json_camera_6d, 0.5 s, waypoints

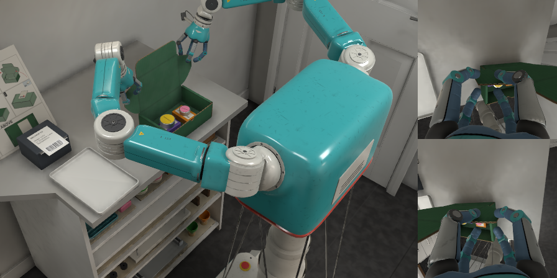R -70 -288 1697, -36 76 53, 93 31 19, 37, tips 0 -26 123, 25 0 124, 0 25 124, -26 0 124. L -259 -146 1541, 7 41 91, -12 -90 42, 38, tips 0 25 123, 26 0 123, 0 -26 123, -25 0 124. Base. Camera 1164, 3 -71 -70
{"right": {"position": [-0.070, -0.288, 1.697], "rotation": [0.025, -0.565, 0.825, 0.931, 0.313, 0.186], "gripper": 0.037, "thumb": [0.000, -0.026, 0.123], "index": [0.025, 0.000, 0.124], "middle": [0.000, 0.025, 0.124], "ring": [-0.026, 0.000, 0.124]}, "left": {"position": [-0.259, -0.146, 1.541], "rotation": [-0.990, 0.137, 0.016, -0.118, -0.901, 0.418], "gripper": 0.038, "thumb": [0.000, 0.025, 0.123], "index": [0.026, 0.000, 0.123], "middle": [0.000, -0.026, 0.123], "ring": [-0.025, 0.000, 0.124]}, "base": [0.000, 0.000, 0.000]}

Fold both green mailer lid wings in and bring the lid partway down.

{"right": {"position": [-0.059, -0.279, 1.692], "rotation": [0.027, -0.567, 0.823, 0.930, 0.316, 0.187], "gripper": 0.000, "thumb": [0.000, -0.001, 0.115], "index": [-0.007, 0.000, 0.110], "middle": [0.000, -0.007, 0.111], "ring": [0.006, 0.000, 0.111]}, "left": {"position": [-0.243, -0.135, 1.533], "rotation": [-0.973, 0.228, -0.032, -0.220, -0.886, 0.408], "gripper": 0.000, "thumb": [0.000, 0.002, 0.116], "index": [-0.004, 0.000, 0.112], "middle": [0.000, 0.004, 0.112], "ring": [0.005, 0.000, 0.112]}, "base": [0.000, 0.000, 0.000]}
